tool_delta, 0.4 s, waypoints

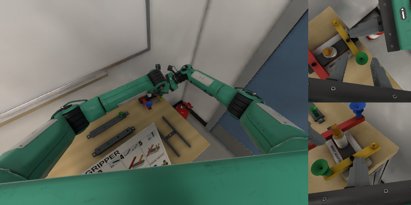R 31 687 592, -79 60 -9, -13 -3 99, 0. L 33 635 525, 11 91 41, 97 -2 -22, 44. Base. Camera 743, 0 82 58, 100 0 0

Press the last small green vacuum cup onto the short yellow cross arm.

R478494516503494501500 L458434468500498499500 B500500499
